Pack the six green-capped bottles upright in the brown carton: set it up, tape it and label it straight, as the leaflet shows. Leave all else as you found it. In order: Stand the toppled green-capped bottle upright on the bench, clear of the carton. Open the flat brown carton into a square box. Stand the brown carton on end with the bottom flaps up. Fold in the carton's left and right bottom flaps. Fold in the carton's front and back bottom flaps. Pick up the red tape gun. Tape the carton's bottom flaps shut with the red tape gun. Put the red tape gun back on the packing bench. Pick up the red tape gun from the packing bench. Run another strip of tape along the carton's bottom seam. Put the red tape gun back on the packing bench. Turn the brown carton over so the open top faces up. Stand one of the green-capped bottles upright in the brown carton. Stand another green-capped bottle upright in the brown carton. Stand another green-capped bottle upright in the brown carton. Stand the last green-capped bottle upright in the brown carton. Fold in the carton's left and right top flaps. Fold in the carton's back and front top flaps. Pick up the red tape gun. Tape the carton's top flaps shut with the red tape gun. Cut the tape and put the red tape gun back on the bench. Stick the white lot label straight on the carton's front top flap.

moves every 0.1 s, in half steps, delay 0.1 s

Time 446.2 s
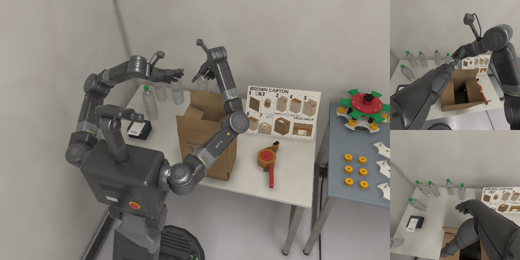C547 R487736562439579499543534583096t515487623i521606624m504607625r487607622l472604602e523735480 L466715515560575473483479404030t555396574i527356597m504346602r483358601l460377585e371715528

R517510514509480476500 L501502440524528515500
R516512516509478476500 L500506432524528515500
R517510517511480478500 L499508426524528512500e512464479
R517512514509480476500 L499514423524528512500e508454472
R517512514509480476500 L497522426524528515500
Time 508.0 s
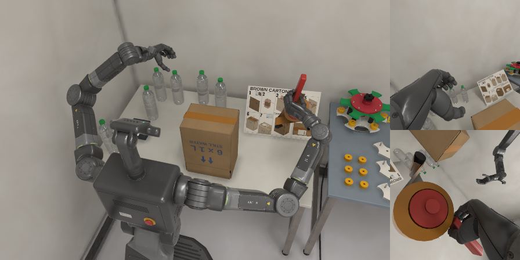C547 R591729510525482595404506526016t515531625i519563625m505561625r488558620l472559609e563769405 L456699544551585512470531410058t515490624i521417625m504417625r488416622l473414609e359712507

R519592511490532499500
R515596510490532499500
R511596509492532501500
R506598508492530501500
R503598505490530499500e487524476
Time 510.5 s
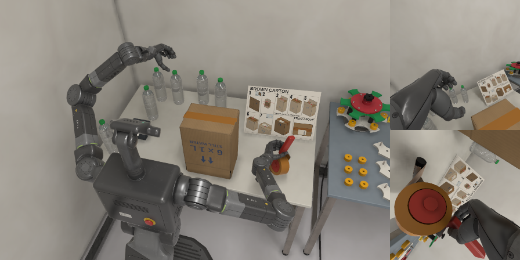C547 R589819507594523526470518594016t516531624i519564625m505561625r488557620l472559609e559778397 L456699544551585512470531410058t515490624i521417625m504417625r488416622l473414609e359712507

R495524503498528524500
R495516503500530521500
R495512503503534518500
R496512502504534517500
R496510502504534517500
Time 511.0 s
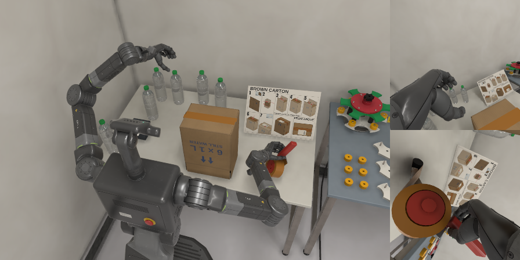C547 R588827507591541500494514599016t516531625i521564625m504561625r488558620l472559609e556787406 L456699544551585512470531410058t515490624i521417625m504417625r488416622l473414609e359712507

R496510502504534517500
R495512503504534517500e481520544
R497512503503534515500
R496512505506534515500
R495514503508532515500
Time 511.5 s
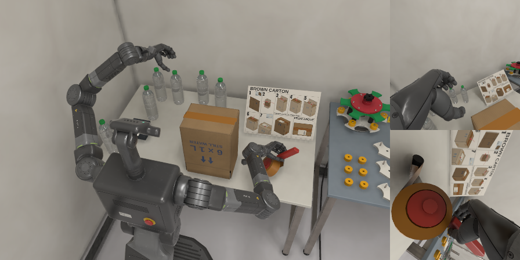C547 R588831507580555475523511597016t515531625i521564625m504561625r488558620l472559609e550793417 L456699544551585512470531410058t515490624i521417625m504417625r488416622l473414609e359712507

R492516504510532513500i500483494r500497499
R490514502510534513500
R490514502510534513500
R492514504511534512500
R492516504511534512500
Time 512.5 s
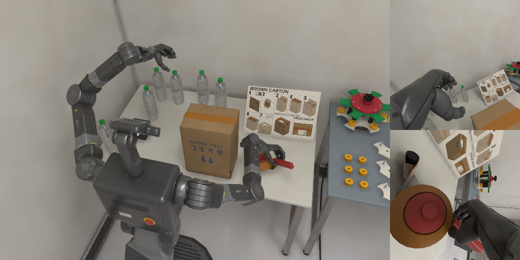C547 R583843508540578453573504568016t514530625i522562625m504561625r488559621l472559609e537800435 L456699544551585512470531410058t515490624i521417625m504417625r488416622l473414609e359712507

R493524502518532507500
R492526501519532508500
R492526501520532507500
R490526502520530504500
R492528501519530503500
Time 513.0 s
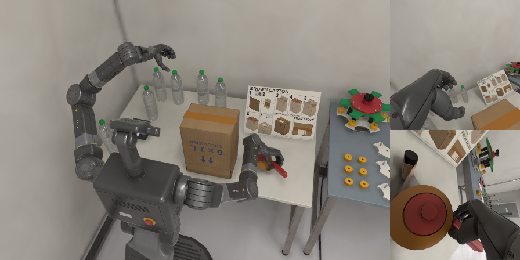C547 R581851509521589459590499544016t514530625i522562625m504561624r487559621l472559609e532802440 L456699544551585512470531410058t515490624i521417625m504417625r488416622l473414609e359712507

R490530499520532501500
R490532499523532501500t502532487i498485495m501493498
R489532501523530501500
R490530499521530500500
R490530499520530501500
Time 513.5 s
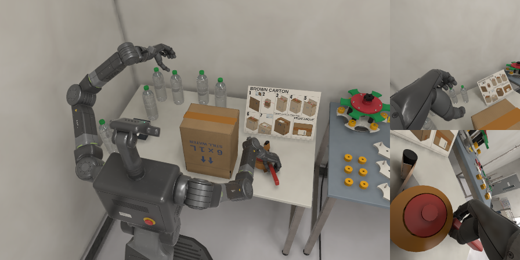C547 R578861510510596473598495517016t513530625i521562625m505561625r487560621l472559609e527805442 L456699544551585512470531410058t515490624i521417625m504417625r488416622l473414609e359712507

R494520500513520500500
R497506500t504532487m500493498r501493497l499499500
hold
hold
R498500499501500498500t504526491i500488496m500494498r501494497l500498500
Rt501510498i500495499m500498499r500498499l500499500
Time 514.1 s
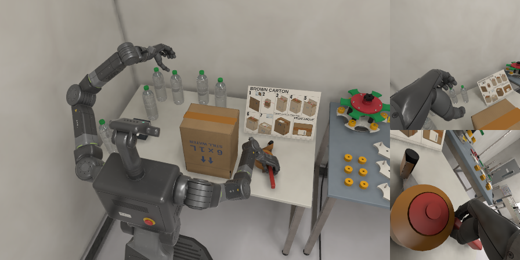C547 R577864510507598480600494506016t513530625i521562625m505562626r487561622l471560609e525805444 L456699544551585512470531410058t515490624i521417625m504417625r488416622l473414609e359712507

Rt500499500i500501500m500501500r500501500l500501500
Rt500499500m500501500r500501500
Rt500499500i500502500m500502500r500502500l500502500
Rt500498500i500502500m500502500r500502500l500502500
Rt500495500i500505500m500505500r500506500l500506500
Rt501490499i500511500m500510499r500510500l500512500
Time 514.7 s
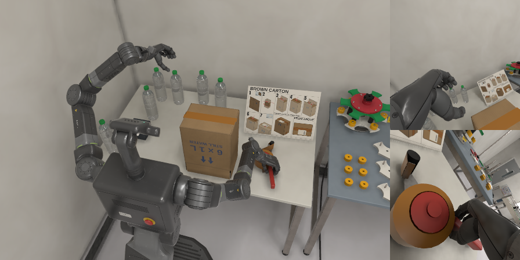C547 R577865510507598480600494505022t513528625i521565625m505564626r487563622l472562609e524806444 L456699544551585512470531410058t515490624i521417625m504417625r488416622l473414609e359712507

Rt502487499i500515500m499513499r500510500l500514500
Rm499511499r500511500l500513500
Ri500505500m499507500r500508500l501509500
Rt501498500
R498494499
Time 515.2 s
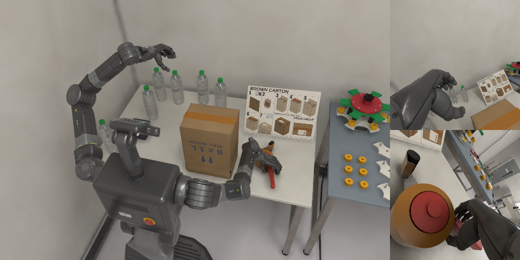C547 R577865510507598480600494505050t514514624i521580625m504578625r487577622l472580610e524806444 L456699544551585512470531410058t515490624i521417625m504417625r488416622l473414609e359712507

R498470499r500501500
R500442497t500501500e518496491
R501428498e523490491
R498428499
R498426499
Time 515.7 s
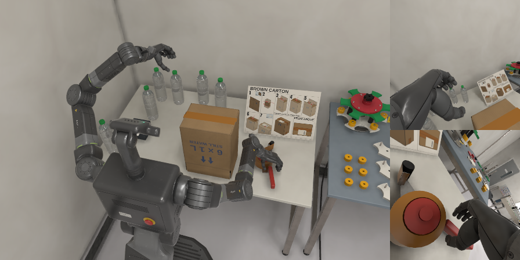C547 R577855510508598480600493505050t515514624i521579625m504579625r487580622l473582610e527805442 L456699544551585512470531410058t515490624i521417625m504417625r488416622l473414609e359712507

R498430499
R498452499
hold
R498496499
hold
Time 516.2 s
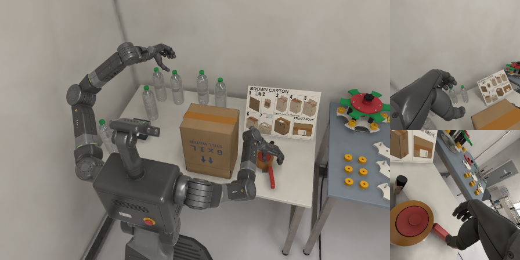C547 R577842510507598480600494505050t515514624i521579625m504579625r487580622l473582610e530803441 L456699544551585512470531410058t515490624i521417625m504417625r488416622l473414609e359712507

hold
hold
hold
R496498499
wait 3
B500497500
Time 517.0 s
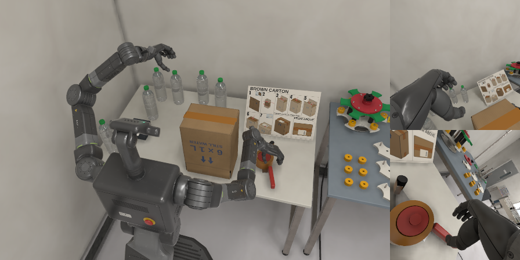C547 R577842510507598480600494505050t515514624i521579625m504579625r487580622l473582610e530803441 L456699544551585512470531410058t515490624i521417625m504417625r488416622l473414609e359712507

B500486499
B501472498
R508502496 B501462498
B501459498
B500465498
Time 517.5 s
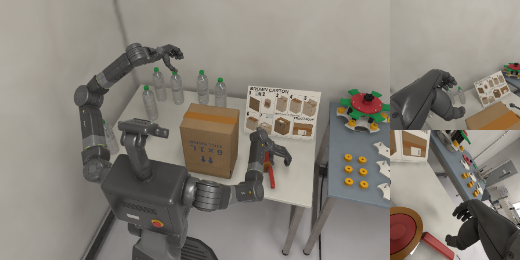C547 R589842507507598480600493505050t515514624i521579625m504579625r487580622l473582610e540803438 L468699541551585512469531410058t515490624i521417625m504417625r488416622l473414609e370712505

B500478499
hold
hold
hold
hold
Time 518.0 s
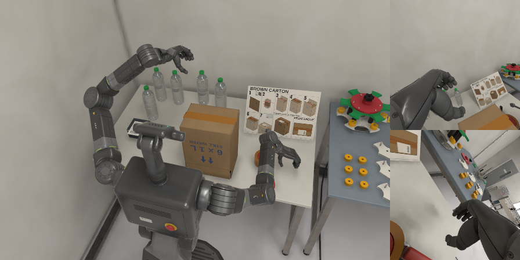C547 R596842504508598480600493505050t515514624i521579625m504579625r487580622l473582610e550803435 L474699539551585512469531410058t515490624i521417625m504417625r488416622l473414609e378713502

hold
hold
hold
hold
hold
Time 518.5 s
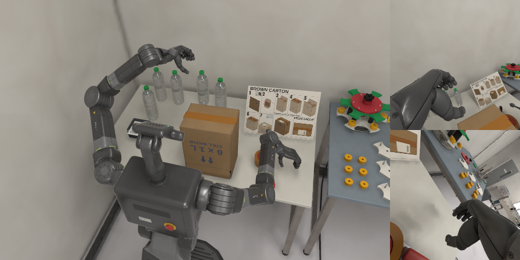C547 R598842504507598480600494505050t515514624i521579625m504579625r487580622l473582610e550803435 L477699538551585512469531410058t515490624i521417625m504417625r488416622l473414609e379712502

hold
R460504511505498504500
R423514524511494509500
R403516528514494509500
R408512525512494507500
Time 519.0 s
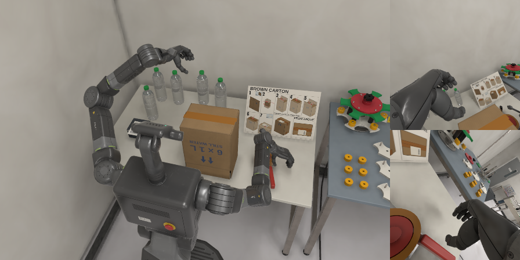C547 R587844507504599485600497507050t515514624i521579625m504580625r487580622l473582610e546806435 L476699538551585512469531410058t515490624i521417625m504417625r488416622l473414609e379712502

R440506515509496505500
R476502503
hold
R501498498499500502500
hold
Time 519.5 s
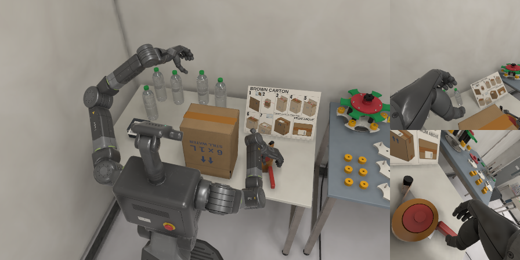C547 R576846510501599490600500509050t515514624i521579625m504580625r487580622l473582610e541810434 L476699538551585512469531410058t515490624i521417625m504417625r488416622l473414609e379712502

hold
R501530496
R504562495
R502570494
R501558498501500498500
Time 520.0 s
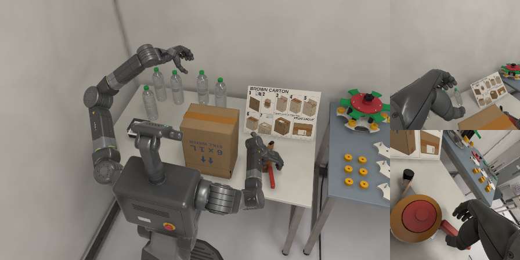C547 R577854510501599489600500509050t515514624i521579625m504580625r487580622l473582610e540810434 L476699538551585512469531410058t515490624i521417625m504417625r488416622l473414609e379712502

R498548499
R498538499
R498520499
hold
hold
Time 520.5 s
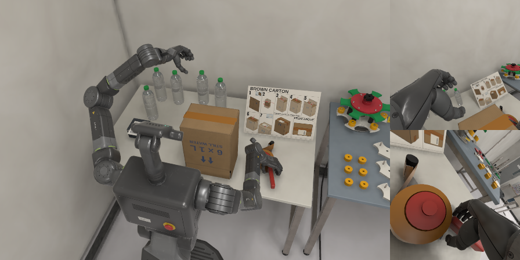C547 R577865510501599490600500509050t515514624i521579625m504580625r487580622l473582610e537812434 L476699538551585512469531410058t515490624i521417625m504417625r488416622l473414609e379712502

R500498497t500503500i500497500m500497500r500497500l500499500
Rt500505500i500495500m500495500r500495500l500497500
Ri500495500r500495500
Rt500504500i500495500m500495500r500495500l500497500
Rt500504500i500495500m500495500r500495500l500497500
Ri500495500m500495500r500495500l500497500
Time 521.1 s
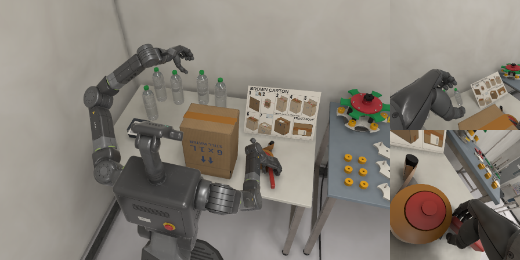C547 R577865510501599490600500509039t515520624i521573625m504574625r487574622l473579610e537812434 L476699538551585512469531410058t515490624i521417625m504417625r488416622l473414609e379712502

Rt500503500i500495500m500495500r500495500l500497500
Rt500503500i500495500m500495500r500495500l500496500
Rt500503500i500495500m500495500r500495500
Rt500504500i500495500m500495500r500495500l500496500
Ri500495500m500495500r500495500l500496500
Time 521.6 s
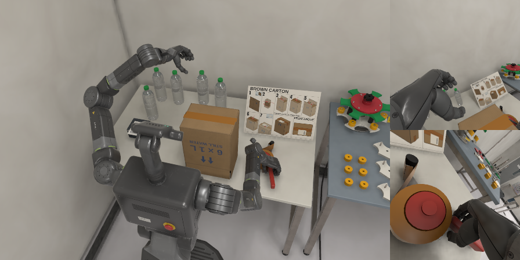C547 R577865510501599490600500509027t515524624i521566625m504566625r487566622l473573610e537812434 L476699538551585512469531410058t515490624i521417625m504417625r488416622l473414609e379712502

Rt500504500i500499500m500495500r500495500l500496500
Rt500504500m500495500r500495500l500495500
Rt500504500i500501500m500495500r500495500l500495500
Rt500504499i500496499m500499499r500496500l500493500
Rt501517495i499490497m500496498l500491500
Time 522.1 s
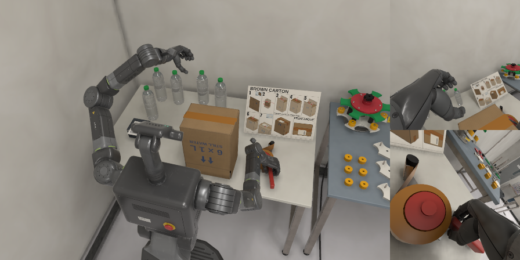C547 R577865510501599490600500509020t515527625i521564626m504560626r487559622l473566610e537812434 L476699538551585512469531410058t515490624i521417625m504417625r488416622l473414609e379712502

Rt503528489i499484494m500493496r501496498
Rt503531487i499484494m500492496r501495498
Ri499483494m500491496l500498500
hold
hold
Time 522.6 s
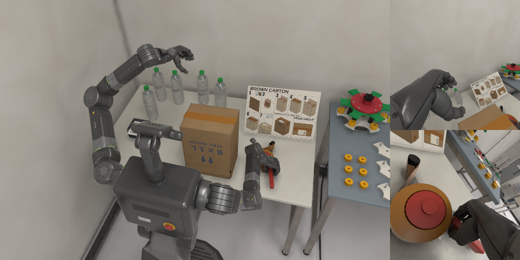C547 R577865510501599490600500509016t516530624i520562625m503560625r488558622l473558610e537812434 L476699538551585512469531410058t515490624i521417625m504417625r488416622l473414609e379712502

Rt502529488m501491496
hold
hold
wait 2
R500496500
hold
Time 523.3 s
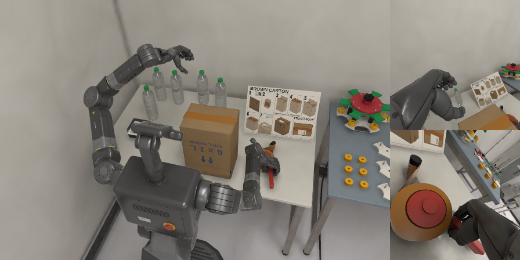C547 R577865510501599490600500509016t516530624i520562625m504560625r488558622l473558610e537812434 L476699538551585512469531410058t515490624i521417625m504417625r488416622l473414609e379712502

hold
hold
R503480500490488499500
R507464498481476497500e523484504
R510456498477470496500e529482503
R507458498477468496500
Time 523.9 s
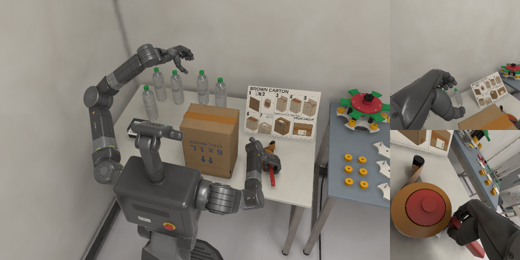C547 R579861509505598481598499520016t517530624i520562625m504559625r488556621l473558610e540810434 L476699538551585512469531410058t515490624i521417625m504417625r488416622l473414609e379712502

R505456497477468496500t498530488i500482493
R505456497477470496500
R505460497478470495500
R505462497480468493500t497530487i501481493m501493497r499500500
R505464497480468493500
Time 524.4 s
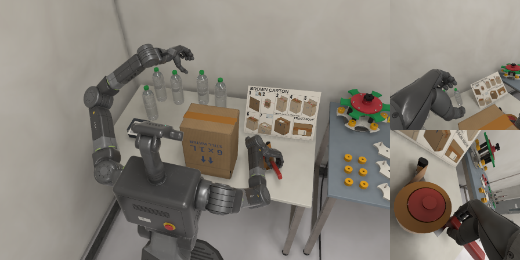C547 R581850509517592465588501547016t519530624i519563625m504558624r488554621l473558610e545807435 L476699538551585512469531410058t515490624i521417625m504417625r488416622l473414609e379712502

R505466497481468492500t496530487
R505466497482468490500
R505466494481468489500
R505468494483468489500
R504472495483468489500t495530487i498482493r501498500
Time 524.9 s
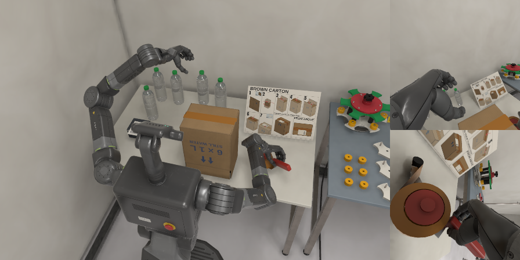C547 R584842507538582457571504570016t518530624i522562625m505559625r487555621l473558610e551804432 L476699538551585512469531410058t515490624i521417625m504417625r488416622l473414609e379712502

R504474495486466488500
R504474495488466487500
R505476494489466485500
R505476494489466485500
R502476494490466487500e531482469
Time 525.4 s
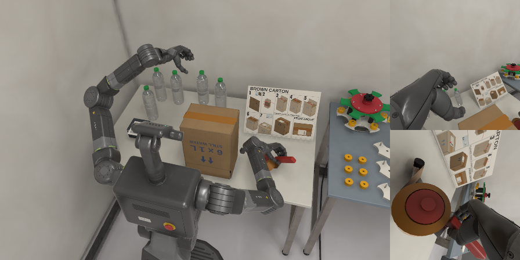C547 R586836507561571464547505588016t517530624i520562625m505559625r488555621l473558610e557802426 L476699538551585512469531410058t515490624i521417625m504417625r488416622l473414609e379712502

R502478494492466485500
R502478494492466485500t494529487i500481493m500493497r500497499
R501480493494466485500
R500480494496466483500
R497482495496466483500
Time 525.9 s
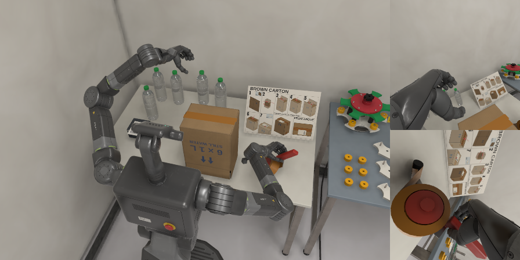C547 R588830506579559482518506598016t517530624i520562625m504559625r487555621l473558610e565798417 L476699538551585512469531410058t515490624i521417625m504417625r488416622l473414609e379712502

R498482496497466485500
R498484496499466483500
R500480494499468483500
R498478493499468483500
R500470494501468480500
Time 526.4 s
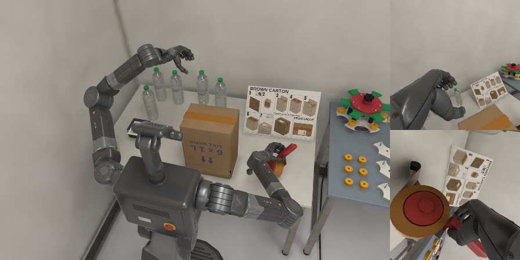C547 R588826506589545507489508599016t516529624i521562625m504559625r487556622l473558610e571792406 L476699538551585512469531410058t515490624i521417625m504417625r488416622l473414609e379712502

R498462496502468479500
R498452496505470478500
R498448496507472477500e521458468
R498444496508472478500e520456467
R497436497510472479500t495530488i500483494e520452467
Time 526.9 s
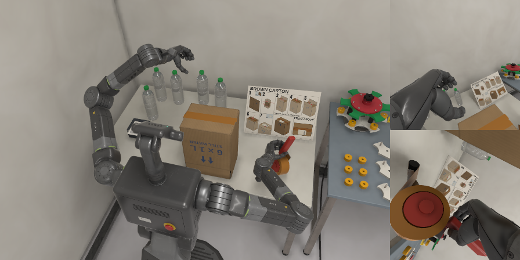C547 R589815507591525534463508593016t516529624i521562625m504559625r487556622l473558610e577783397 L476699538551585512469531410058t515490624i521417625m504417625r488416622l473414609e379712502

R494428498510472485500
R491420498511472491500
R486408498511470496500
R482400500511470499500
R480392502512470502500
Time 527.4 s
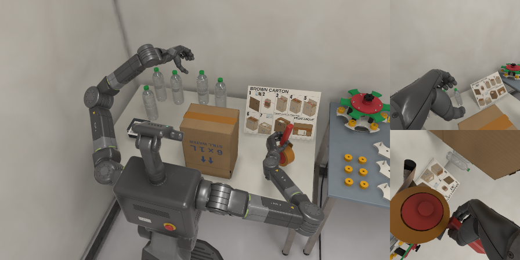C547 R586794507580512559441504580016t515529624i522561625m504559625r487557622l473558610e582769388 L476699538551585512469531410058t515490624i521417625m504417625r488416622l473414609e379712502

R480390502512470505500i498485494m500493498r501494498
R479390503512470507500
R479400503512470507500
R483422501509476505500i500484494
R489450501507482504500
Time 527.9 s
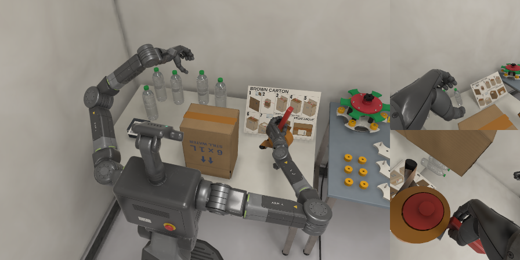C547 R581768509561508579421493561016t514529624i520561625m504560625r487557622l473558610e583753381 L476699538551585512469531410058t515490624i521417625m504417625r488416622l473414609e379712502

R489462501507484504500
R489464501506486502500
R489466501506486502500
R489472501506488502500
R492480501503490503500
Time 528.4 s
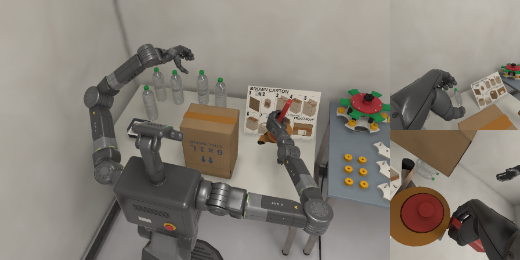C547 R578759510549505587414487550016t514529624i522561625m504560625r487558623l473558610e583749379 L476699538551585512469531410058t515490624i521417625m504417625r488416622l473414609e379712502

R492478501504490501500
R492480501504490501500
R490482499504490501500
R490482499503490503500
R487476500505486504500t498531488r501493497
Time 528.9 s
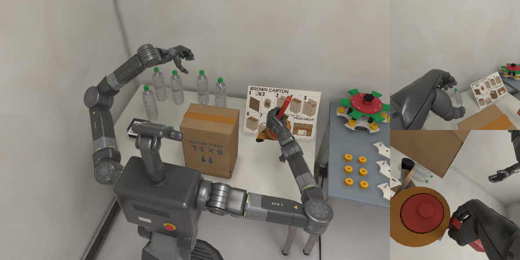C547 R576755511542502591410484542016t514529624i522561625m504559625r487558623l473558610e583750380 L476699538551585512469531410058t515490624i521417625m504417625r488416622l473414609e379712502

R483466501507478504500
R480460502509474505500
R486472501506482502500
hold
R494496498500498500500
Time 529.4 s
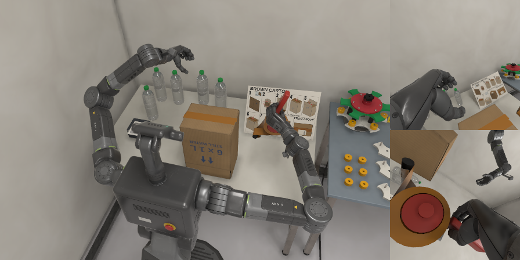C547 R573748512526498596405480526016t514529624i522560625m504559625r487558623l473558610e584751382 L476699538551585512469531410058t515490624i521417625m504417625r488416622l473414609e379712502

hold
hold
Rt499531487r501492496
hold
hold
hold
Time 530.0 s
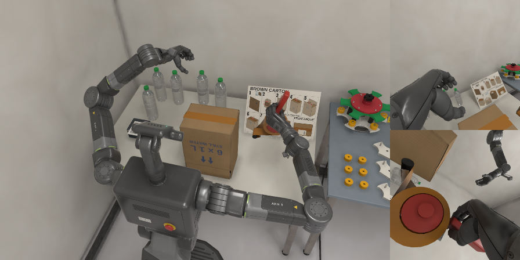C547 R573748511526498597405479525016t514529624i522560625m504559625r487557622l473558610e584751382 L476699538551585512469531410058t515490624i521417625m504417625r488416622l473414609e379712502

R494494498r501493497
hold
hold
R497496497
R509476502506506500500t500530488r501493497e503492500
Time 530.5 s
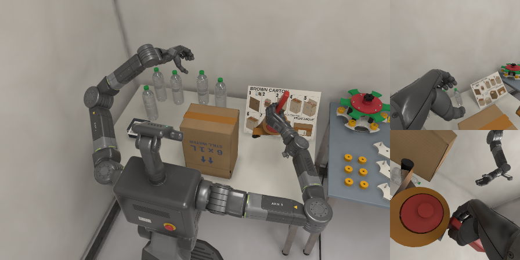C547 R573748511526498597405479525016t514529624i522561625m504559625r487558622l473558610e584751382 L476699538551585512469531410058t515490624i521417625m504417625r488416622l473414609e379712502

R530442507517518499500e502494507
R547414513524528497500e504500514
R554410514523530498500e502518520
R556404511523532498500e502534528
R561410505520532501500e499556538
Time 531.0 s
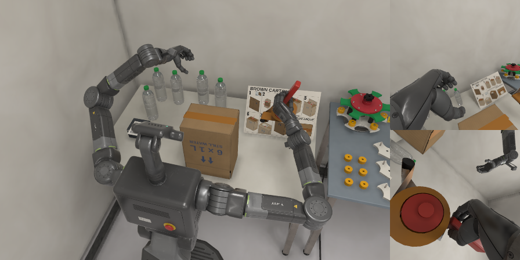C547 R584731514544483588412475540016t515529624i522560625m504559625r487558622l473558610e584752384 L476699538551585512469531410058t515490624i521417625m504417625r488416622l473414609e379712502

R567412499516532503500e494564545
R575416492513534506500e496552549
R573422488505528507500e500516537
R576428481498522509500e507464511
R576448478489514507500e509434486
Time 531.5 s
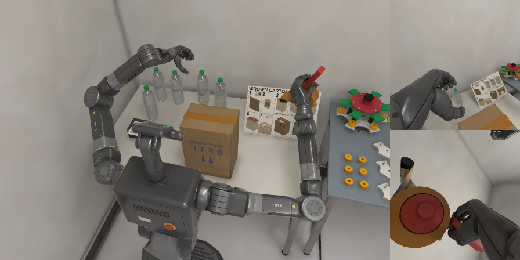C547 R604710513567479571427467559016t514529624i522560625m504559625r487558622l473558610e584763395 L476700538551585512469531410058t515490624i521417625m504417625r488416622l473414609e379712502

R573478478485510506500e505442481
R571500481484506507500t501531488i498485494e502472494
R571508481479502509500e501496511
R577512476475496508500e501506524
R577508465474488507500e501502530
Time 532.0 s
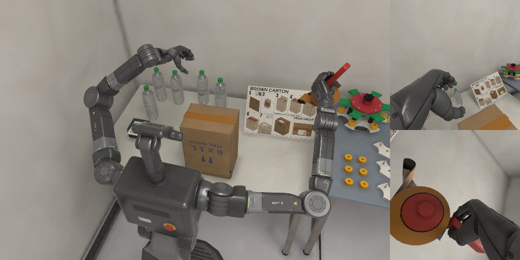C547 R625709508572495569433473569016t515529624i521561625m504559625r487557622l473558610e585752394 L476699538551585512469531410058t515490624i521417625m504417625r488416622l473414609e379712502

R556504458481476505500e501500533
R533496455487468502500
R513488456497464497500
R499482457505464494500
R489480460511464493500
